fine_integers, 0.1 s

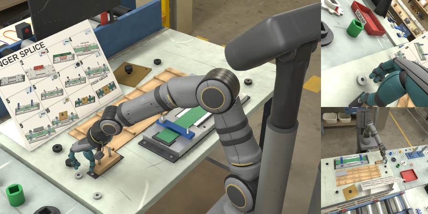R 525 147 28, 0 0 -100, 95 32 0, 33, tips 13 16 105, 20 62 106, 5 62 105. Base. Camera -304 761 953, 53 -62 -58, -77 -64 -2
52548,14676,2795,18338,25495,3,3314,1286,1643,10452,1977,6196,10578,549,6238,10535,0,0,0

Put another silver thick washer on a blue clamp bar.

53165,15842,2108,18230,25565,-1,3306,1308,1571,10453,1973,6198,10578,552,6303,10539,4,21,-1
